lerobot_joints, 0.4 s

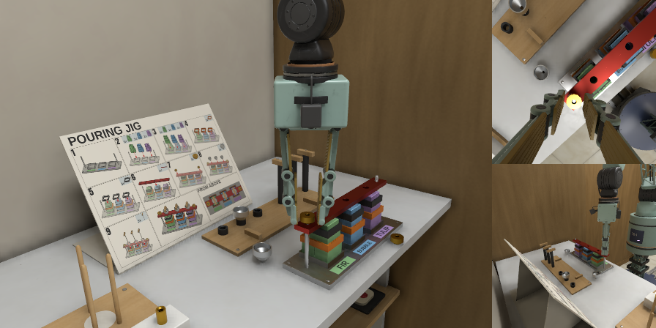R joints -13 38 115 0 27 65, 703 150 137, 0 0 -100, -79 -61 0, 36. Torso joints 157. Camera 323 697 456, 66 -68 -32, -72 -69 -3
{"j1.pos": -12.6, "j2.pos": 37.6, "j3.pos": 114.9, "j4.pos": -0.1, "j5.pos": 27.4, "j6.pos": 65.1, "grip.pos": 20, "t1.pos": 156.5}

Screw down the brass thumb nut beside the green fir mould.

{"j1.pos": -12.5, "j2.pos": 37.6, "j3.pos": 114.9, "j4.pos": 0.1, "j5.pos": 27.3, "j6.pos": 27.1, "grip.pos": 20, "t1.pos": 156.5}
